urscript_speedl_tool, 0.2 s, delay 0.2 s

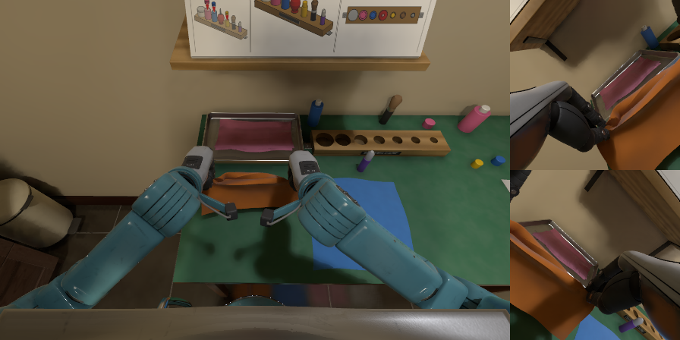R 90 471 274, 1 97 23, 1 -23 97, 0, tips 15 47 122, 22 54 126, 4 55 123. L -106 471 286, 0 97 23, -1 23 -97, 0, tips 18 -33 124, 21 -47 124, 4 -45 125. Base. Head 0 57. Camera 1361, 0 84 54, 100 0 0

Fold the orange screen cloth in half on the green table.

speedl(in_tool([0.001, 0.063, -0.003, -0.12, 0.00, 0.00]), a=5) # right
rq_move(255) # right
set_thumb([0.000, 0.000, 0.000]) # right
set_index([0.000, 0.000, 0.000]) # right
set_middle([0.000, 0.000, 0.000]) # right
speedl(in_tool([0.000, -0.063, -0.003, 0.15, 0.00, 0.00]), a=5) # left
rq_move(255) # left
set_thumb([0.000, 0.000, 0.000]) # left
set_index([0.000, 0.000, 0.000]) # left
set_middle([0.000, 0.000, 0.000]) # left
set_base([0.000, 0.000, 0.00])
set_head([0.00, 0.00])
